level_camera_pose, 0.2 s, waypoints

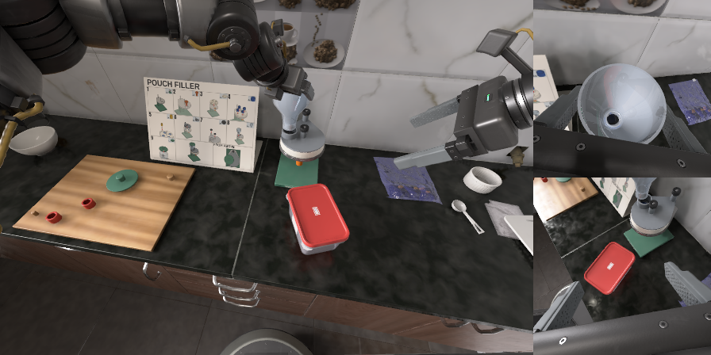R 255 244 303, -50 77 40, 54 -9 84, 110. L 64 278 548, 39 65 65, 86 -2 -50, 98. Base. Camera 612, 0 75 66, 100 0 0
R564561326450577540554491584110 L516570387539565565586498450098 B500500500

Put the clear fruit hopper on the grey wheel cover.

L516570387539565565586498450088
